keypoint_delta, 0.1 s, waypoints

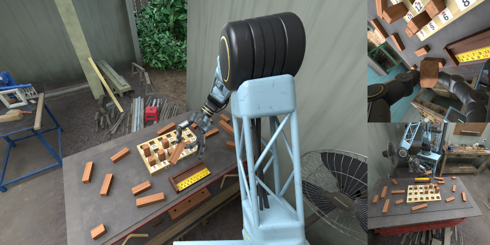R -2 600 547, -59 72 -37, 81 53 -26, 25, tips 0 -25 175, 30 102 173, 0 23 177, -30 100 173. Base. Camera 823, 0 65 76, 100 0 0

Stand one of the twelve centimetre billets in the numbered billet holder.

R474454525512500484482494518t500529487i500498501m500456476r500495502 B501500500
